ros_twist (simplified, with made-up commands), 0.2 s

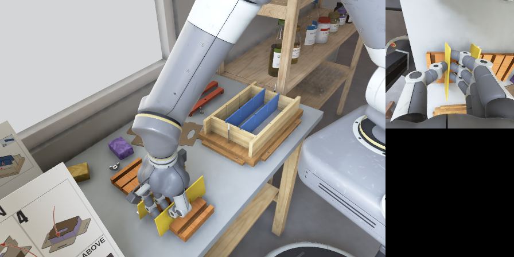R 313 410 77, 9 2 -100, 96 27 9, 3, tips 0 -17 176, 30 8 178, 0 9 178, -30 8 179. Camera -114 569 675, 67 -39 -62, -55 -84 -6

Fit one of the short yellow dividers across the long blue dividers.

twist: {linear: {x: 0.001, y: 0.001, z: 0.063}, angular: {x: 0.00, y: 0.00, z: 0.00}}
gripper: {position: 0.000}
thumb: {thumb_x: 0.000, thumb_y: 0.058, thumb_z: -0.024}
index: {index_x: 0.000, index_y: -0.015, index_z: -0.008}
middle: {middle_x: 0.000, middle_y: -0.020, middle_z: -0.010}
ring: {ring_x: 0.000, ring_y: -0.016, ring_z: -0.011}
